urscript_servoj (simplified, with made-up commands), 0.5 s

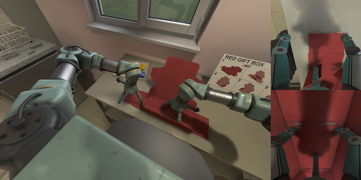R joints 80 21 -102 102 -130 92 87, 445 -53 17, -1 0 -100, -86 51 1, 117, tips 0 -66 146, 58 33 146, -58 33 147. L joints 79 48 -97 121 -139 105 71, 404 239 51, 0 11 -99, 87 49 5, 142, tips 0 82 147, 71 -41 147, -69 -41 147. Torso joints 368. Base. Head 27 52. Camera 90 36 596, 55 29 -79, 46 -89 0
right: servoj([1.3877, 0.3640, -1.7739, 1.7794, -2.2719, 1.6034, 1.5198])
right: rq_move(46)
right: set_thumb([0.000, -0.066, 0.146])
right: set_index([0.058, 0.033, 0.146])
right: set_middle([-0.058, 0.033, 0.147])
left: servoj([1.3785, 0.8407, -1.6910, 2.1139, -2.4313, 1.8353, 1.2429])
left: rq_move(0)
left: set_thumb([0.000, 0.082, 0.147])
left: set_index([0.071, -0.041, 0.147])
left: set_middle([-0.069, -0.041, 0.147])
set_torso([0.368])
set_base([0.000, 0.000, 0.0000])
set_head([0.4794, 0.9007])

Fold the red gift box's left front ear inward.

right: servoj([1.3685, 0.3618, -1.7863, 1.7737, -2.2945, 1.5880, 1.5312])
right: rq_move(73)
right: set_thumb([0.000, -0.064, 0.147])
right: set_index([0.046, 0.030, 0.149])
right: set_middle([-0.057, 0.033, 0.147])
left: servoj([1.3538, 0.6334, -1.6752, 2.1095, -2.4698, 1.9080, 1.4055])
left: set_middle([-0.072, -0.041, 0.146])
set_base([0.000, 0.000, 0.0002])
